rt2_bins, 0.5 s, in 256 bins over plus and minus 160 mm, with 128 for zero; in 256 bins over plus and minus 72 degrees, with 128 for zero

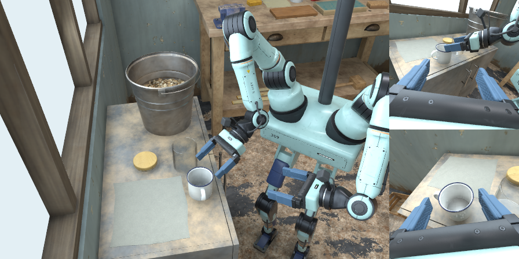R 417 -185 911, 85 -28 -45, -31 -95 0, 94. L 401 53 960, 3 -98 -21, -100 -3 -1, 94. Camera 1086 274 1748, -61 -47 -64, -59 81 -3

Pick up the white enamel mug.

0 131 126 95 124 115 128 0 128 128 128 128 128 128 0
